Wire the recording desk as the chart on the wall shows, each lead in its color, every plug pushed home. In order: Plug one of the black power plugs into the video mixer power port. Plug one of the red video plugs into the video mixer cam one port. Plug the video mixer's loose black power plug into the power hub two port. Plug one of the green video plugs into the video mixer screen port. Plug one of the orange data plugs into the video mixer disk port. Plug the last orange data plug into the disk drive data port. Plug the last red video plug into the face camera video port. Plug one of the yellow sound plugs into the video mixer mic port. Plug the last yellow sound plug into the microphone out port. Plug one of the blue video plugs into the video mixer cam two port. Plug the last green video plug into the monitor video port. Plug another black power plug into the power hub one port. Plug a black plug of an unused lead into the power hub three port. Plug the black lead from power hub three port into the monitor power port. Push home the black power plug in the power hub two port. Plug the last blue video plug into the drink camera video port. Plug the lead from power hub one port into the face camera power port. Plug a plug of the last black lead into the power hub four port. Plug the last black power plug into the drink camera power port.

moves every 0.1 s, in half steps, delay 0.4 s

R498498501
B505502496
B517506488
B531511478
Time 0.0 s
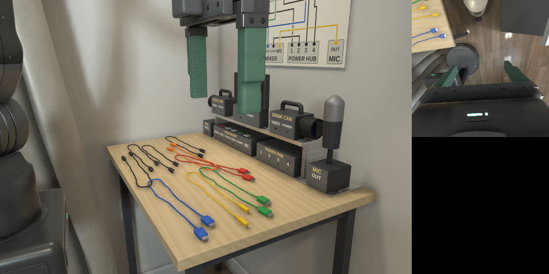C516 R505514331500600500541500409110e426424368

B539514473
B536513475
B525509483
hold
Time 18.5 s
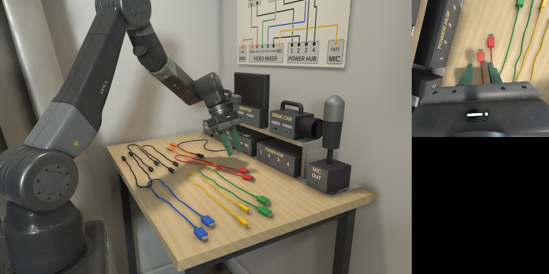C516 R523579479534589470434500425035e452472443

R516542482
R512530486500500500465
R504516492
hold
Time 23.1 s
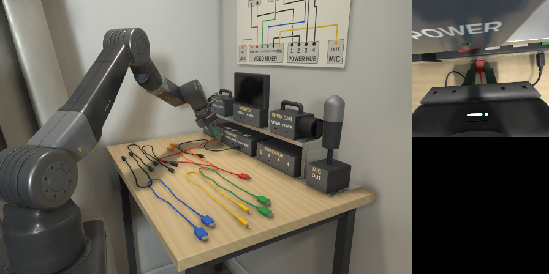C516 R511588552540589520546500411020e446495469

R496496495
hold
R499496496500500500500
hold
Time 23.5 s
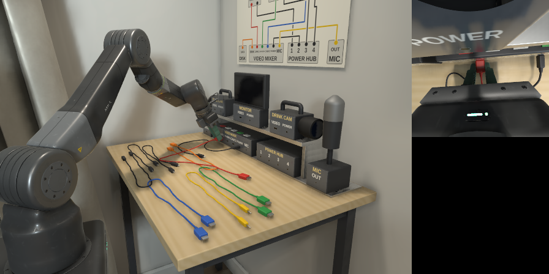C516 R511588553540589520545500411020e446495469

hold
R498496497500500500511
hold
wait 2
R498496497
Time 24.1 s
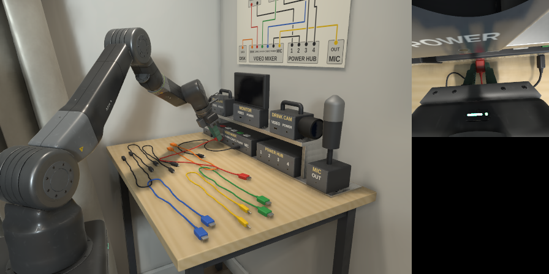C516 R511588552540589521546500411020e446494469

R489482493
R479466486500502500495
R470456478500510500500
R468462472500520500500
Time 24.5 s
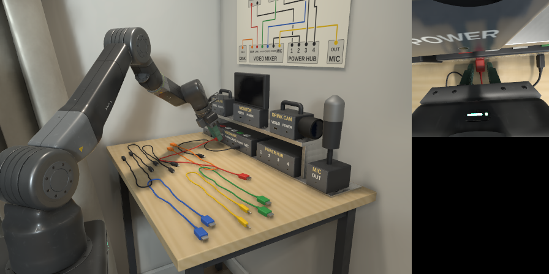C516 R511587552540589521546500411031e446494469

R471474467500534500500
R477486462499548498500
R478494456499560498500
R476494453500564500500
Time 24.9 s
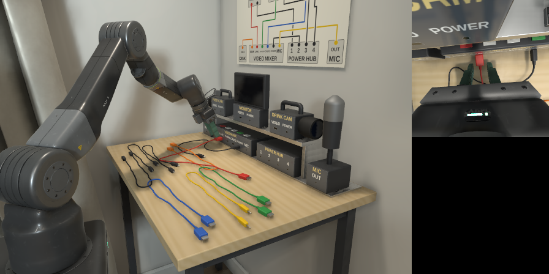C516 R507582550540589520543500410031e443489466

R476492450500566500500
R476492450500568500500
R474494451500568500500
R473494453498566501500
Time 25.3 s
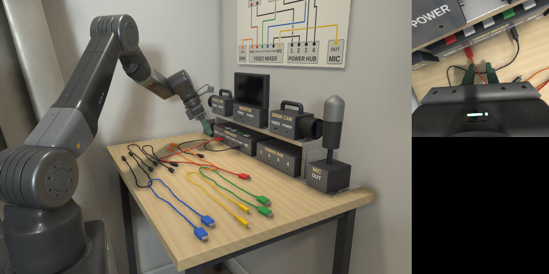C516 R501578542545589505510500401026e439486465

R476494453498566501500
R477494455500562500500
R480494462500554500500
R484496470498542501500
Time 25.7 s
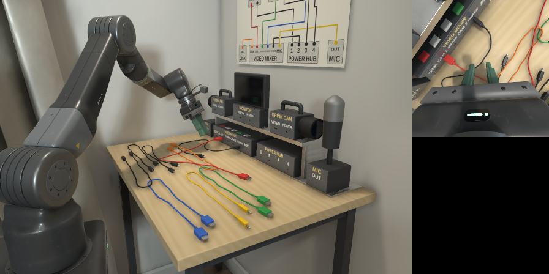C516 R496577532542589483460501408026e437487466

R490504477498530501500
R493510485500518500500
R495512491500508500500
R496508495
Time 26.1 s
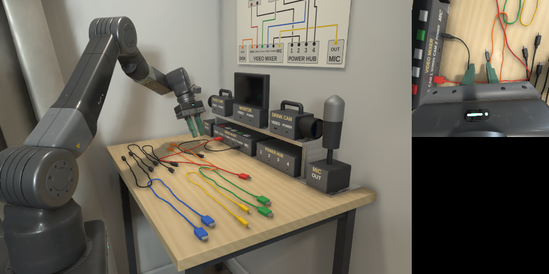C516 R491576523530589466424501435026e438487466

R499504498
hold
R500498497
hold
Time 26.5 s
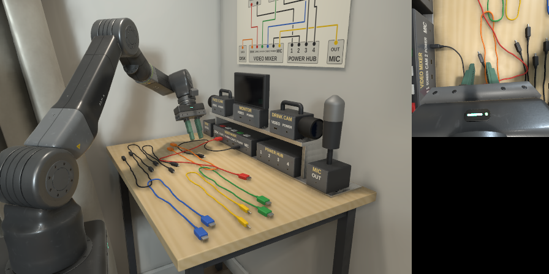C516 R490578519524589461415500448026e439488467

hold
hold
R507502487500490500494
R519508475500478500500
R527512466500468500500
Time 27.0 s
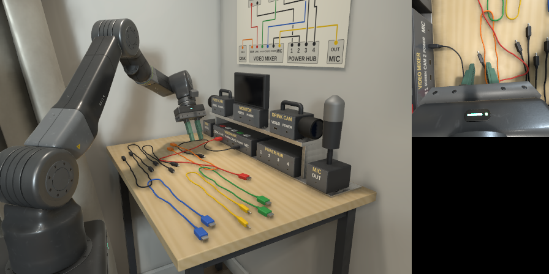C516 R490579519523589461415500448026e439489467

R530516461502462499500
R522524467502470499500
R514532479500480500500
R507538489
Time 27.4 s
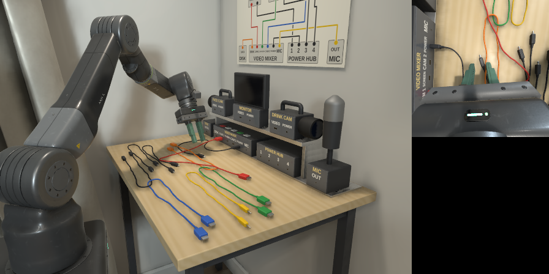C516 R493580516527589464421500439026e439487465

R502538496
R497528500
R492518503
R486508508
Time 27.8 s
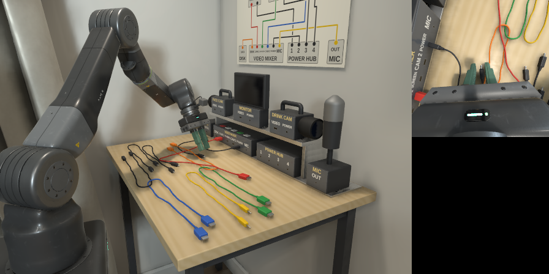C516 R497586510534589470435500424020e440483461

R483502514
R480502516
R482500512502500499480
R489500506
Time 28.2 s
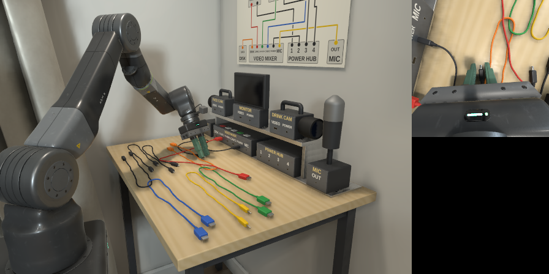C516 R497592511534589470435500424020e441486464

R496502501
R497502500501500502500
hold
R499500498
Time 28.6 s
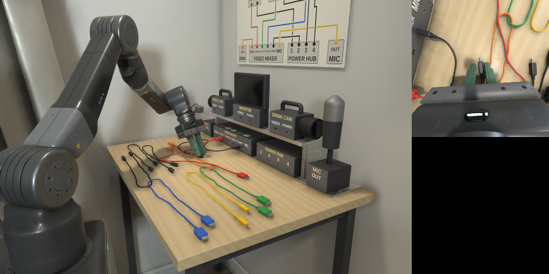C516 R493592514535589470435500424020e439487465

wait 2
R499478498
R502458496500498500500
R511446489500492500500
R524452479500484500500
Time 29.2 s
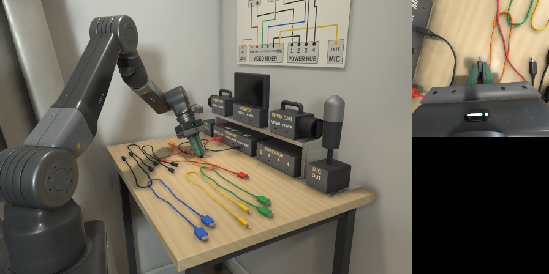C516 R493592514535589470435500424011e439487465

R541470462500468500500
R560490447500454500500
R578498434502442499500
R585500427502434499500
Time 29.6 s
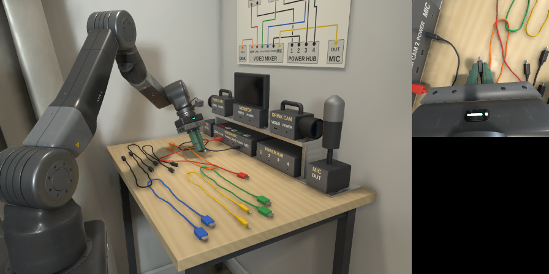C516 R494585513535589471437500422011e438483462

R588500425500432500500
R588502425500432500500
R585502427502434499500
R581500431500440497500
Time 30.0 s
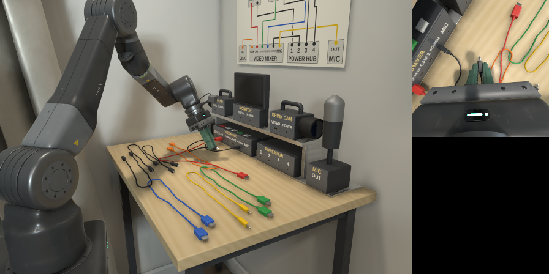C516 R507582503542589484465500406011e442474451

R571504444499450498500
R560508460500460500500
R548514483500476500500
R534518498499490498500
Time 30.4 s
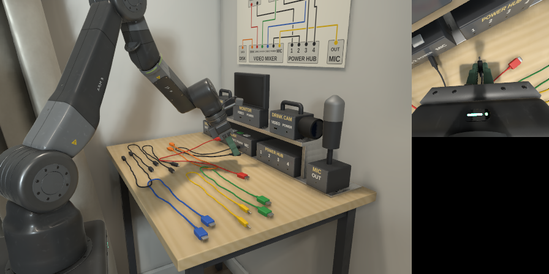C516 R526583487544589508516501401011e452468437

R519516505499496498500
R510508503
hold
hold
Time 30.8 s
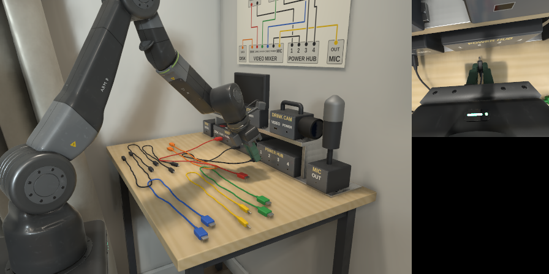C516 R540585479540589521544501410011e460469431

hold
R499498498
hold
hold
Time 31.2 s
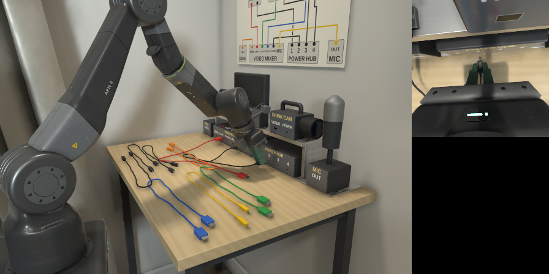C516 R543587480541589521546500411011e463472433

R504498502502500499500
R511496504
R514498504
R514498504
R516498508500500497500
R523500510502500496500
R524502511503500495500
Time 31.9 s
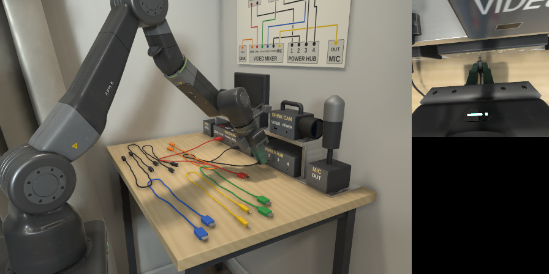C516 R545587481541589521546500411011e464472433

R527504512505500493500
R521504511
R520504509
R511502504502500496500
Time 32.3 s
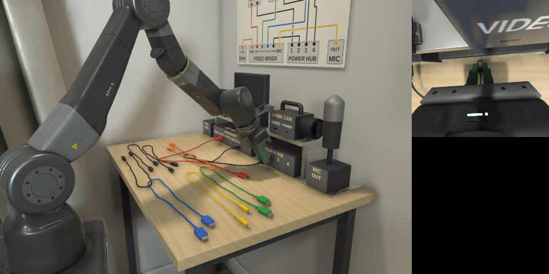C516 R547587482541589521546500411011e465473434

R502498499500500497500
R499498498500500500500
hold
hold
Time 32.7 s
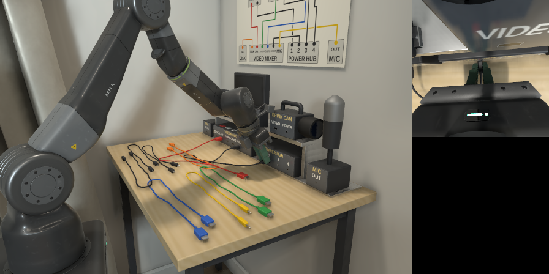C516 R547587482541589522546500411011e466474435

R502498499500500497511
hold
hold
R502498499500500500500
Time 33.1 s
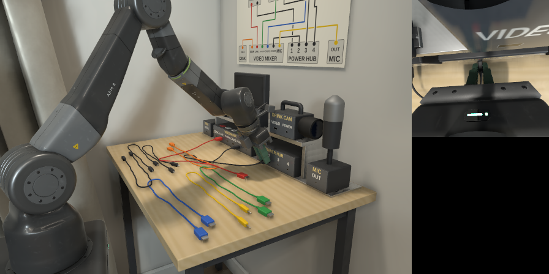C516 R547587482541589521546501411011e465473434

hold
hold
R495496497
R487482493
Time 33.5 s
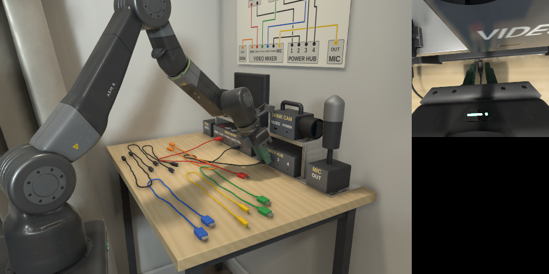C516 R548587482541588521546500411022e465473434

R479466486500502500513
R473458475500508500500
R473462465500518500500
R477474452500534500500
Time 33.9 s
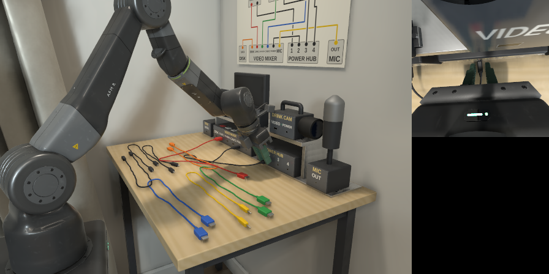C516 R547587482541589521546500411022e465473434

R481488441500546500500
R484494431500556500500
R483494424500564500500
R482494420500568500500
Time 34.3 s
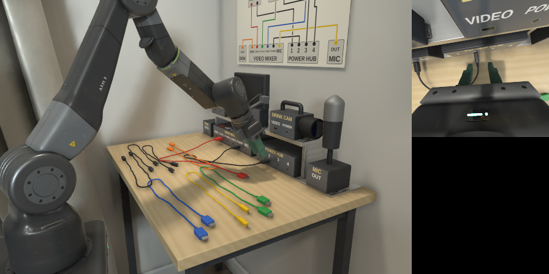C516 R542579476543588517536500407035e459467429

R482492420500568500500
R482492420501568502500
R481494421501566502500
R480496424498564501500
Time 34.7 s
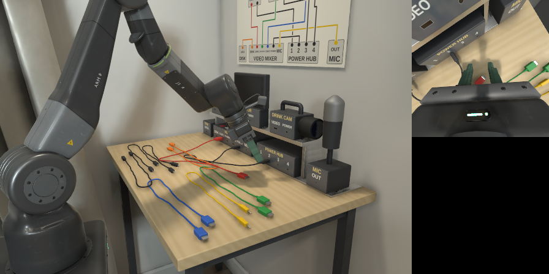C516 R538578461546589497493500400035e455464426

R483494427498560501500
R487494439500552500500
R489496450500542500500
R491506466500528500500
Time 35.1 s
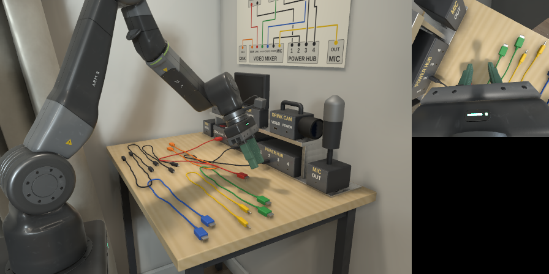C516 R534577444539589476446501416035e455463423

R494512479500516500500
R497512490500508500500
R498508497
R499504498
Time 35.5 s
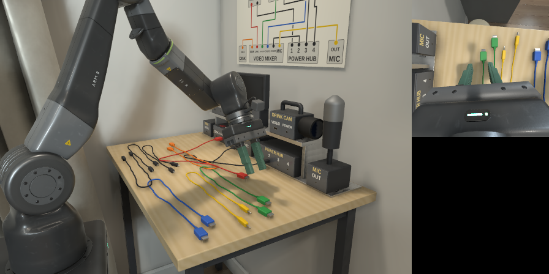C516 R532576431527589464419500441035e456462420

hold
R499500498
hold
hold
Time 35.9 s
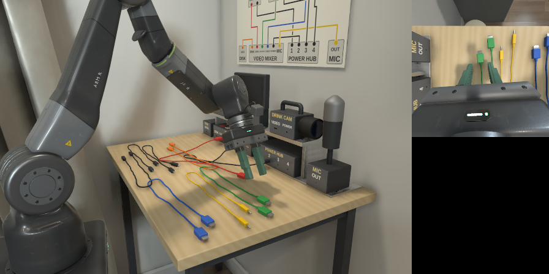C516 R532578430525589462416500445035e458463421

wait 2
R502516493
R507534487
R509546483
R508548481
R509542483500500500500
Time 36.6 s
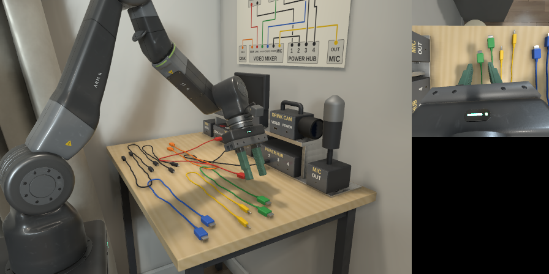C516 R532579430525589462417500445035e458464421

R507532487
R504516492
hold
hold
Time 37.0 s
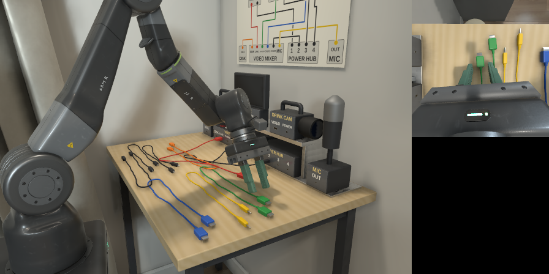C516 R534588426525589462417500445035e464467423

R497498500500500500465
hold
hold
hold
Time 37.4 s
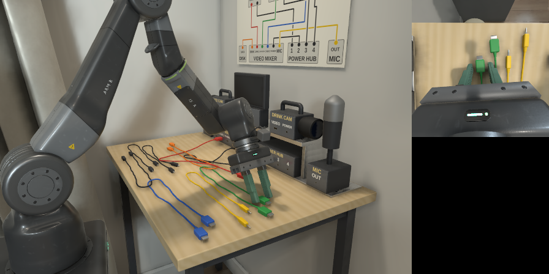C516 R535592425525589462417500445035e467470424

hold
hold
R499496498
R499478498
R498458501500498500500
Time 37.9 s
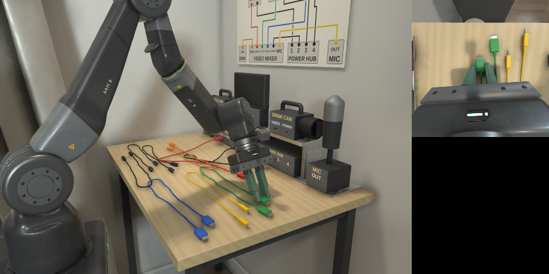C516 R535592425525589462417500445020e467469424

R496450514500494500500
R492452529500490500500
R487470554500480500500
R480488575500472500500
R477500590500466500500
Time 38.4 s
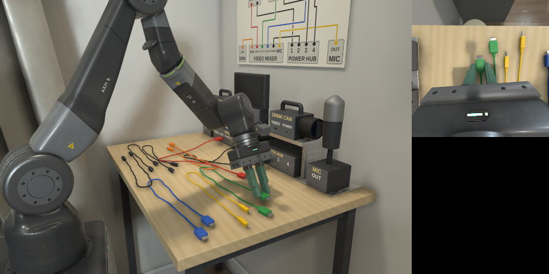C516 R535588425525589462417500444020e465467422

R476500595500464500500
R476500598500464500500
R474500600503462500500
R476500598503462500500
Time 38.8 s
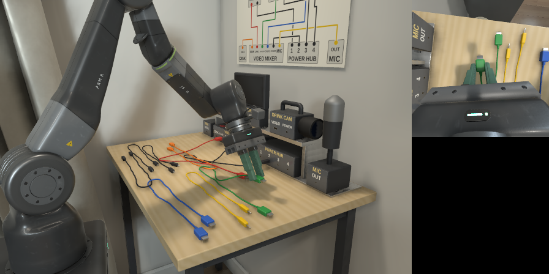C516 R532581436530589466426500433020e458465424

R476500598500464500500
R476500598500464500500
R475500597501462502500
R476500595503462500500
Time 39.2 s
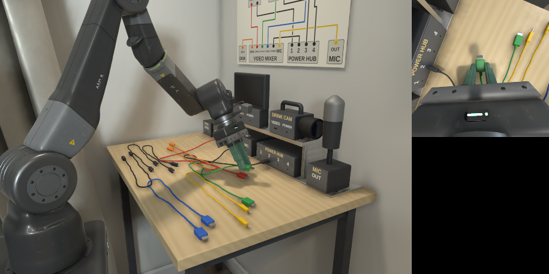C516 R527582458539589475447500415020e453466431

R476500598503464500500
R475500597500464500500
R475498597500462500500
R476500595503462500500
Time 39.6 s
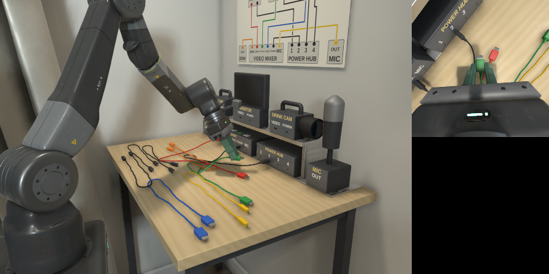C516 R522582480543589487473499404020e449468438

R477498597503464500500
R476500598500464500500
R476500595500462500500
R477500590503464500500
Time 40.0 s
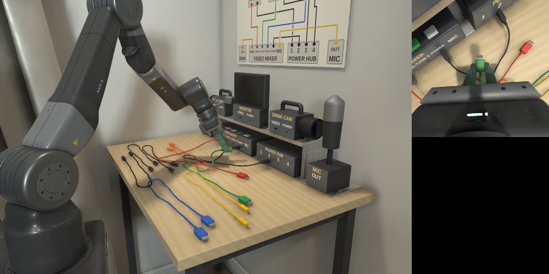C516 R516582502545589499500499400020e446472446

R481500582503470500500
R495508565500478500500
R513518546500486500500
R518518526
